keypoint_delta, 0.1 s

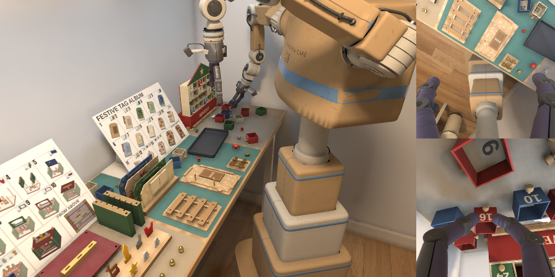R 123 625 1495, -37 90 21, -61 -7 -79, 17, tips 0 -17 146, 0 17 147. L 8 298 827, 0 100 0, -14 0 99, 126, tips 0 75 146, 0 -74 147. Base. Camera 679, -2 49 87, 100 5 0

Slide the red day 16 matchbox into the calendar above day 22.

R489525506500500499500500499i500500500 L500500501 B500500500
